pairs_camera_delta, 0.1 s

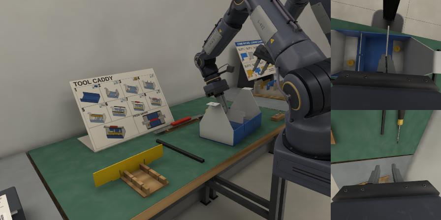R 474 -200 1154, -15 70 70, -76 -53 37, 31. L 246 -1 928, 37 93 -2, -68 26 -69, 2. Base. Camera 1253, -6 -95 -30

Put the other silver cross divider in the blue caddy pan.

R: position x=+0 y=+0 z=+0 | L: position x=+2 y=+4 z=-1 rotation rx=+0.0 ry=+0.0 rz=+0.1 grip=-2 | base forward=+0 left=+0 turn_left=+0.0
